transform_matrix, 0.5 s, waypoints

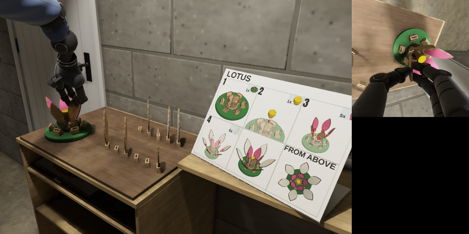R 269 -868 161, 47 4 -88, 63 69 37, 0, tips 0 -9 176, 15 12 178, -15 10 178. Base. Camera -790 -1012 511, 90 -21 -38, -22 -98 1
matrix: -0.622 0.627 0.469 0.269 0.725 0.687 0.044 -0.868 -0.295 0.367 -0.882 0.161; gripper: 0.000; thumb: 0.000 -0.009 0.176; index: 0.015 0.012 0.178; middle: -0.015 0.010 0.178
base: 0.000 0.000 0.000

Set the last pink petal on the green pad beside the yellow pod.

matrix: -0.622 0.627 0.469 0.272 0.725 0.687 0.044 -0.865 -0.295 0.367 -0.882 0.150; thumb: 0.000 0.015 0.162; index: 0.015 -0.009 0.169; middle: -0.015 -0.009 0.169
